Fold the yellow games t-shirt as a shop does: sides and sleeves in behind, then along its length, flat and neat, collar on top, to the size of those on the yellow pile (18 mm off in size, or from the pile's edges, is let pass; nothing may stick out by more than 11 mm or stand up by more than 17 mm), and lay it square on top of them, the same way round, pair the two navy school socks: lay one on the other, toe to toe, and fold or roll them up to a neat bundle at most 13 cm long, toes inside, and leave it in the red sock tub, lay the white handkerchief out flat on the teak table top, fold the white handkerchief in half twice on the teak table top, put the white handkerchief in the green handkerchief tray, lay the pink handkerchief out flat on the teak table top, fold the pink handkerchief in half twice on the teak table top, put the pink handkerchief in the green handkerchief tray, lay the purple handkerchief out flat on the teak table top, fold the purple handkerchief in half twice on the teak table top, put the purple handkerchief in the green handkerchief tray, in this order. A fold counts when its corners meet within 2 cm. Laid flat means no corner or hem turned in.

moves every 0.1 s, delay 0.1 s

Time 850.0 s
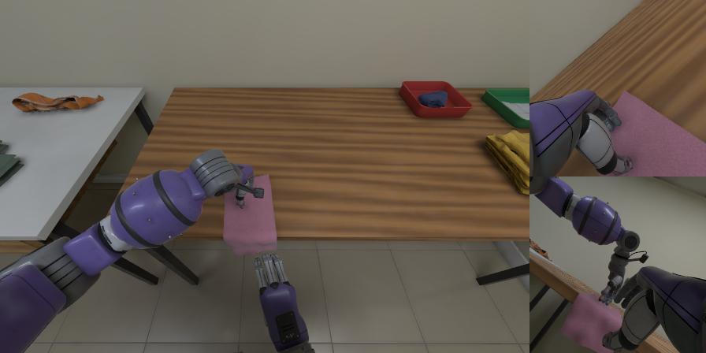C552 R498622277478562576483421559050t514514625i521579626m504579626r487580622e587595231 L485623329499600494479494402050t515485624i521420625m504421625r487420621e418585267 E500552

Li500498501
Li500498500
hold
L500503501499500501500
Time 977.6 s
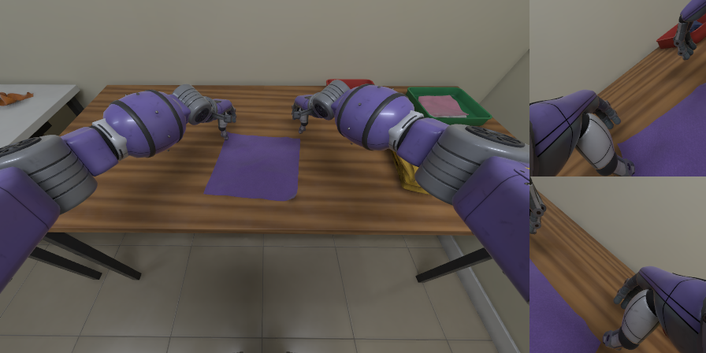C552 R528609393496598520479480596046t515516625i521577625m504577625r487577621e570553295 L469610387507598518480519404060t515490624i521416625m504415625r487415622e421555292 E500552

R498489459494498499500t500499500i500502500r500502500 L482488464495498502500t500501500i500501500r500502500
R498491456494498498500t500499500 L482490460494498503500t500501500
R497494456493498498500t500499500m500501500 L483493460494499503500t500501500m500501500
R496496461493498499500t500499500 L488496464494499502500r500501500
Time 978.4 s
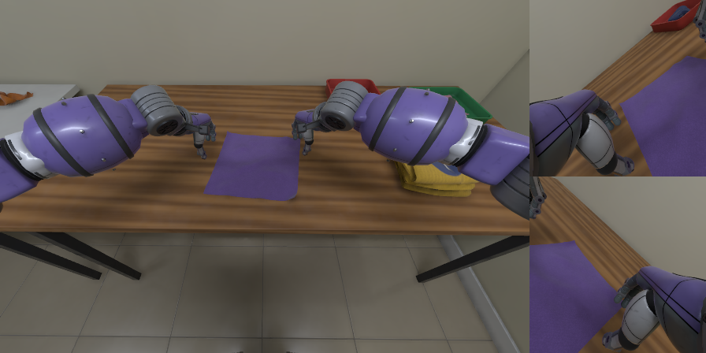C552 R525604361499600504473496596049t515515625i521579625m504579625r487579621e590550286 L457604358501600504485504401054t515487625i521418625m504418626r487418622e399552278 E500552

R492505475496497499500 L499505475496499500500t500501500i501500500r500501500
R492505479497497499500 L500504478496499500500i500499500e492497493
R493505480497497499500 L500505479496499500500i500499500r500501500
R493506482497498499500 L501506481497499500500
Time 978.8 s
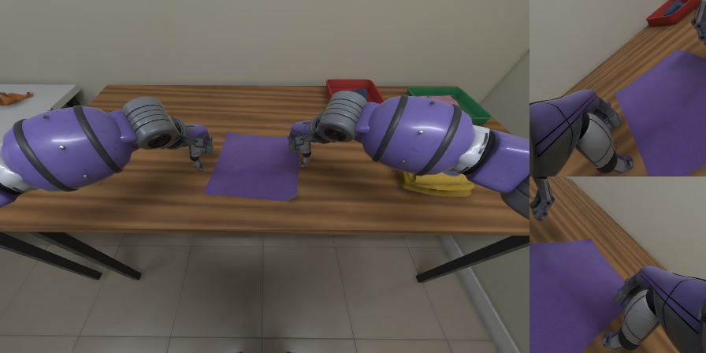C552 R522605350501600500469501595049t515515625i521579625m504579625r487579621e592551285 L456605347500600499487499401051t515485625i521420625m504420625r487419622e395551274 E500552

R493506484497498499500 L501506482497499501500i500501500m500501500
R493506486497498500500 L501506485
R493506488498498500500 L502506487498499500500
R494506490498499499500 L503506489498499500500
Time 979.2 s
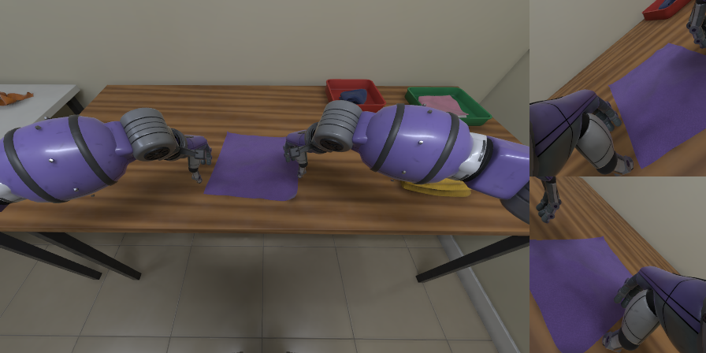C552 R520608343502600496466505594049t515515625i521579625m504579625r487579621e592552284 L457608339499600496488495401051t515486625i521420625m504420625r487419622e393552272 E500552

R495505492498499499500 L503505490
R497503495 L501504494499500500500
hold
L500500500
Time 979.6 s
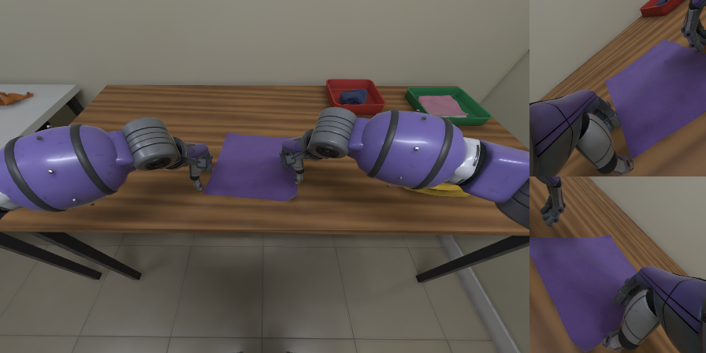C552 R518610339503600494465507593049t515515625i521579625m504579625r487579621e592553284 L458610335499600494489494401051t515486625i521420625m504420625r487419622e393553271 E500552

hold
R500501499 L501500500
R498504496500499500500e501499500 L503504499
R496507493500498500500 L505508497
R495509492500498500500 L507512496
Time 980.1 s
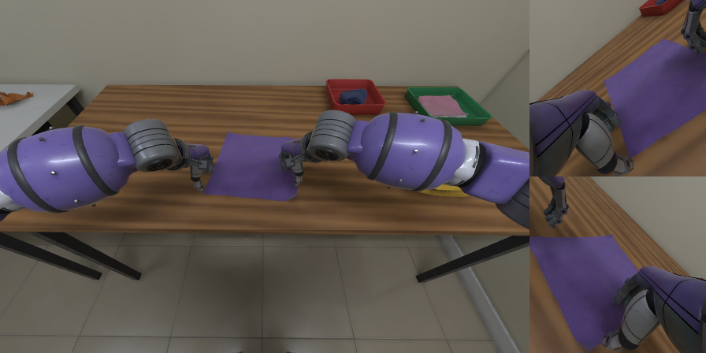C552 R517611338503600493464507593049t515515625i521579625m504579625r487579621e592553284 L458611335499600493489493401051t515486625i521420625m504420625r487419622e393553271 E500552

R495510491500498500500 L508514496
R495512489500498501500 L507516496
R496512489500497501500 L505516496499500500500
R499511490500497500500 L503514498e504504502
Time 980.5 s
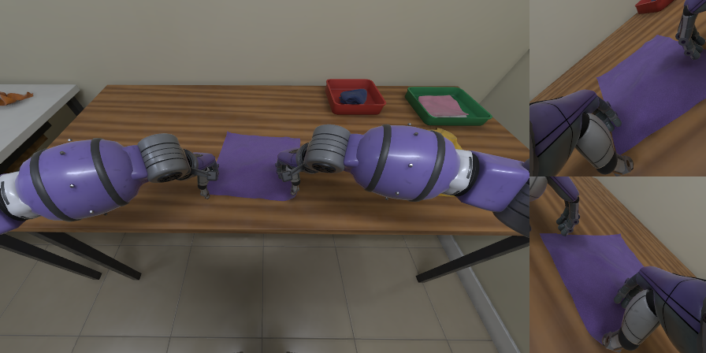C552 R515616334502600494461507592049t515515625i521579625m504579625r487579621e592555283 L461617333499600493489493401051t515486625i521420625m504420625r487419622e395557271 E500552

R501511491500497500500 L501513499e503503501
R502511492500497500500 L500509500e502503500
R503511491500497500500 L500507500e501503500
R505507490500498500500 L500504500
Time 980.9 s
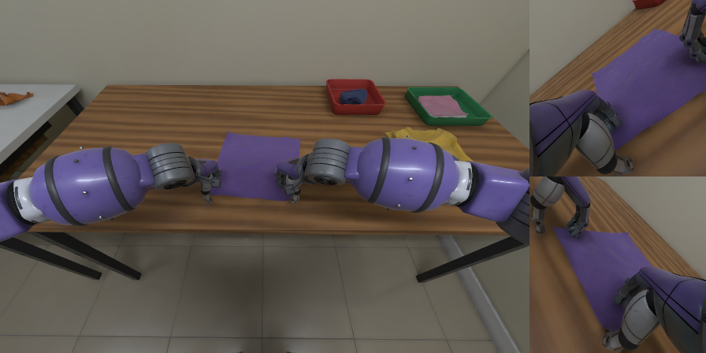C552 R515620330503600494457507590049t515515625i521579625m504579625r487579621e593558281 L462622332499600492489492401051t515486625i521420625m504420625r487419622e396558271 E500552

R506503489
R509502487
R511502486
R510501489
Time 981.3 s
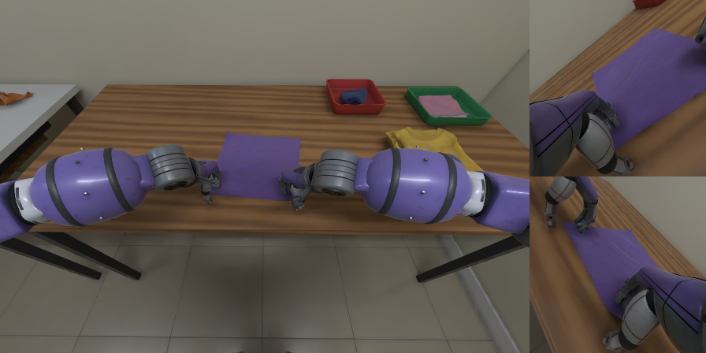C552 R518622325503600494455507589049t515515625i521579625m504579625r487579621e596558278 L462622332499600493489493401050t515486625i521421625m504421625r487419622e396559271 E500552

R507501492
R505503495
R503503497 Lm500499500
R501502499
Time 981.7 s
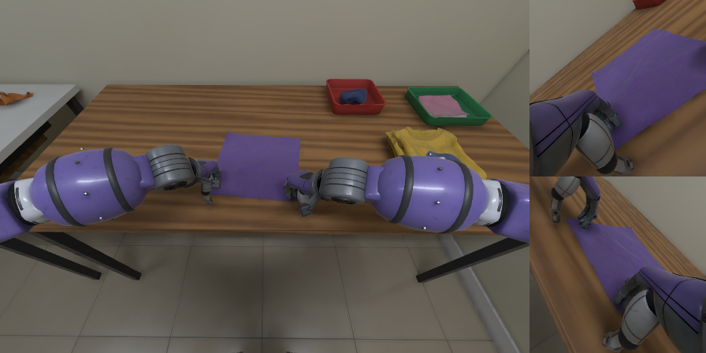C552 R521622322503600494455506589049t515515625i521579625m504579625r487579621e600558274 L462622332499600493489493401051t515486625i521421625m504421625r487419622e396559271 E500552

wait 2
R500502499
R501502496499499499500 L500501497500499500500
R502503493 L500502493
R502503492e503497498 L501502490500499501500
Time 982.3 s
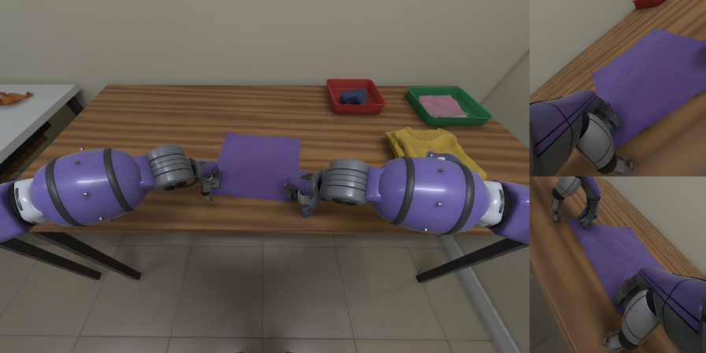C552 R521622321503600494455506589050t515515625i521579625m504579625r487579621e600558274 L462622332499600493489493401051t515486625i521420625m504420625r487419622e396559271 E500552

R502503491499499500500m499500500 L501501488500499501500
R502503489 L502501487500498500500m500501501
R502503488499499499500 L502501486m500501500
R503503487499499499500 L502501484499499500500
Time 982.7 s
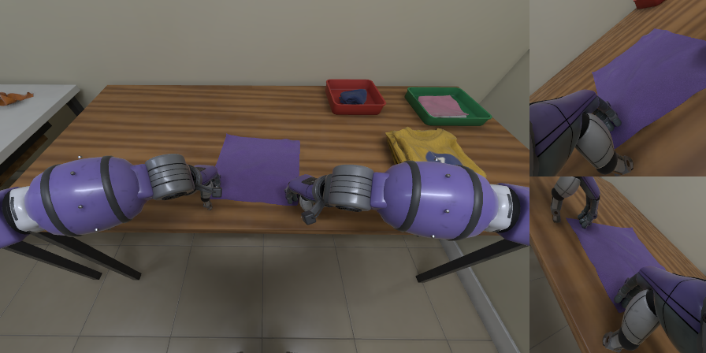C552 R522623318503600494454506588050t515515625i521580625m503580625r487579621e602558273 L462623328499600494491494401051t515486625i521420625m504420625r487419622e395560269 E500552

R503503486m500499501 L502502483499499500500
R503503486499499500500 L502502483499498500500
R503503486m501499501 L502502482
R503503486499499499500 L502502482499498500500
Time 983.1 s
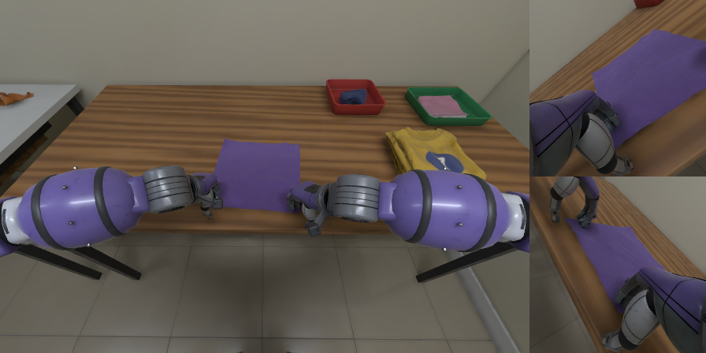C552 R523623313503600495453506588050t515515625i521579625m503579625r487579621e604558270 L463623321500600494493494400051t515486625i521420625m504421625r487419622e394561267 E500552

R503503486 L502502483
R503503487498499499500 L502501484499498501500
R503503488498499500500 L502501484e499500499
R502503488 L502501486499499500500i500502500
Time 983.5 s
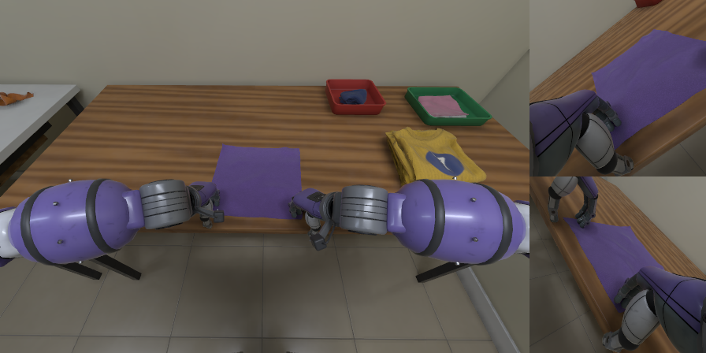C552 R524623308503600495451506587050t515515625i521579625m504579625r487579621e606558267 L464623314500600494496494400051t515486625i521420625m504421625r487419622e393562265 E500552

R502503489 L501502488
R502503491499499499500 L501502489499499500500
R502503493 L501501490
R501503495
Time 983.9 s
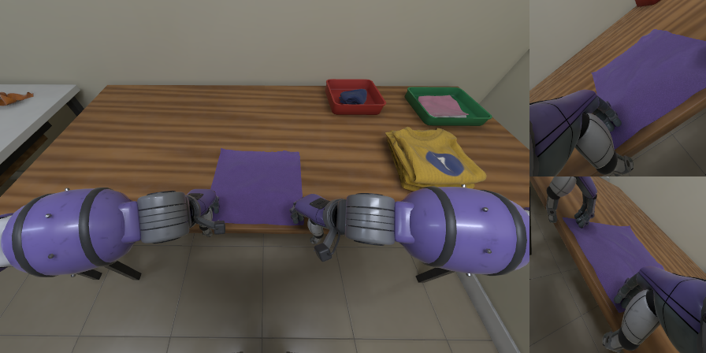C552 R525623303503600495450506587049t515515625i521579625m504579625r487579621e607558265 L465623309500600494498494400051t515486625i521420625m504421625r487419622e392562264 E500552

L500502498
hold
hold
R501501499500501500500 L500499499501500500500
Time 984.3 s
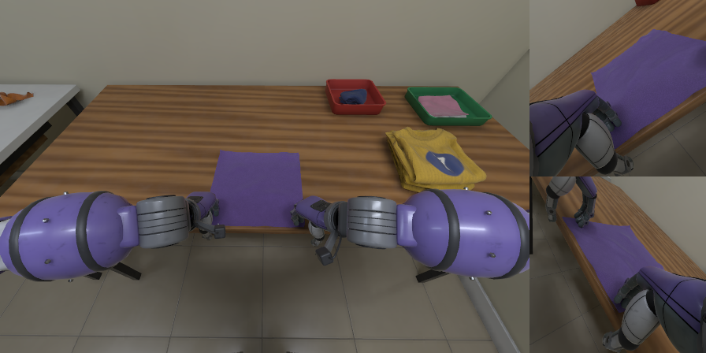C552 R525623302504600495450506586049t515515625i521579625m504579625r487579621e608558265 L465623307500600493498493400051t515486625i521421625m504421625r487419622e392562263 E500552

R501499498501501501500m500501500 L500497499502500500500
R501497498501502502500 L500496500503500500500
R500496499502502502500m500500499 L500495500503500500500i500499500
R500495500504502502500 L500496499504500500500
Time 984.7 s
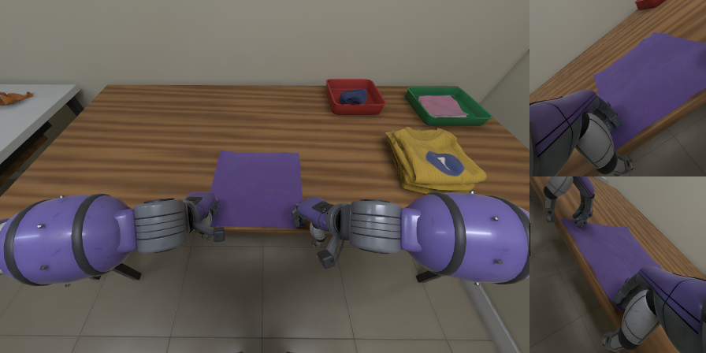C552 R525622302501600496452504588050t515515625i521579625m504580626r487579621e608558263 L465621307500600497498497400050t515486625i521422625m504421625r487419622e392562263 E500552

R499496499504503502500 L500496499505500500500
R499498498506504503500 L500498498507499500500
R498500498509505504500e502506492 L500499497509499500500
R498501499511506504500 L500500496512500500500
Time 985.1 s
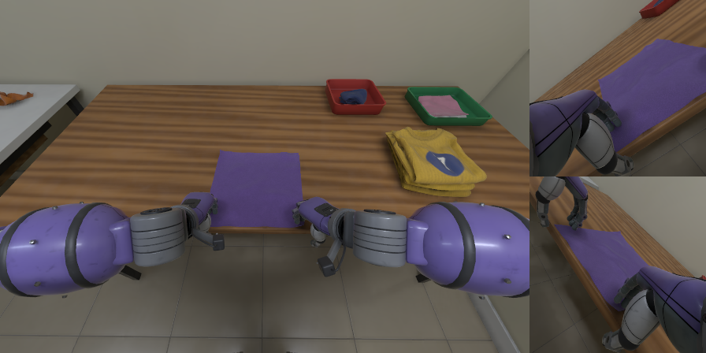C552 R525620302498600505456495590050t515515625i521579625m504579625r487579621e609559261 L465620307500600505498505400051t515486625i521421625m504421625r487419622e391563261 E500552

R497501500513507504500 L499501495514500500500
R496501500514508505500 L499501495515499500500
R495501500514508505500 L499501494515499500500e499508489
R494501501515508505500 L499502495515500500500e500508490
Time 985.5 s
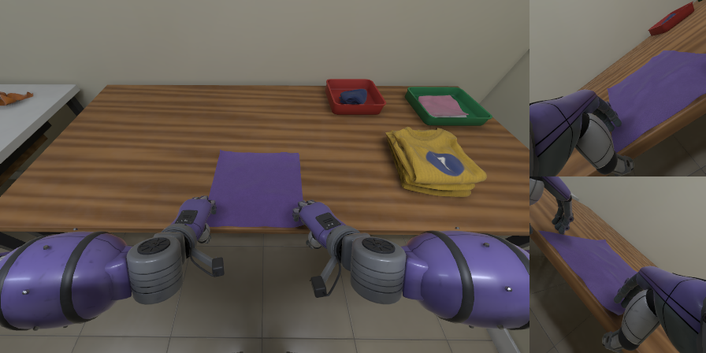C552 R523620302492597524467475591050t515515625i521579625m504579625r487579621e609565256 L464620306500597526499526403051t515486625i521421625m504421625r487419622e390566256 E500552

R495501501515509505500 L499502496516500500500e501509489
R495502501515508504500 L499502496516500500500
R496502501515508503500 L500502497515500500500
R496503500514508503500 L500503498514500500500
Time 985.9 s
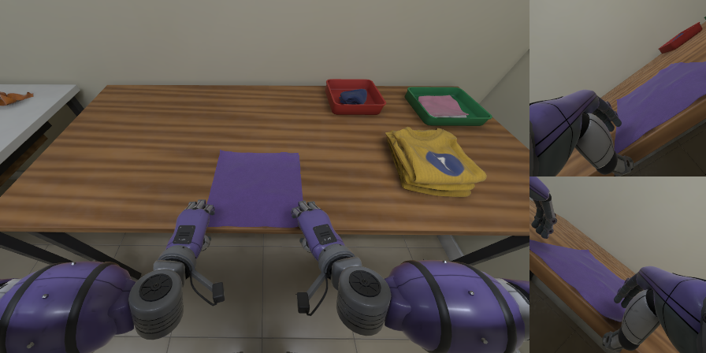C552 R521621304490589545480454587050t515515625i521579625m504579625r487579621e605573252 L464620304500588547499547412051t515486625i521421625m504421625r487419622e390570251 E500552

R496504500514507502500 L500504499514500500500
R497505501513507501500e485517496 L500505500513500500500
R497506501512507501500e485516498 L500506500512500500500
R497506501511506501500 L500506500511500499500
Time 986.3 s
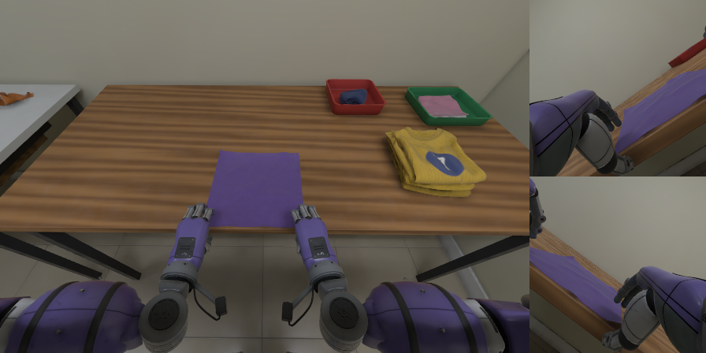C552 R519622304494578563491437577050t515515625i521579625m504579625r487579621e599582248 L464622305500577564499564423051t515486625i521421625m504421625r487419622e392574248 E500552

R497506500510505501500 L500506500510500499500
R498506500509505501500 L500506500509500500500
R498506501508504500500 L500505501508500500500
R499505501507504500500 L500505501507500500500
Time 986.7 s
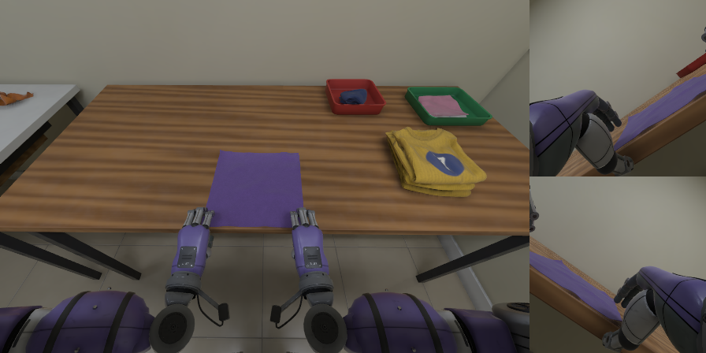C552 R519624305498568573498427568050t515515625i521579625m504579625r487579621e593588247 L464623305500567574500574433051t515486625i521421625m504421625r487419622e395578246 E500552

R499504500506503501500 L501504501506500500500e506505503
hold
R500501500501501500500
hold
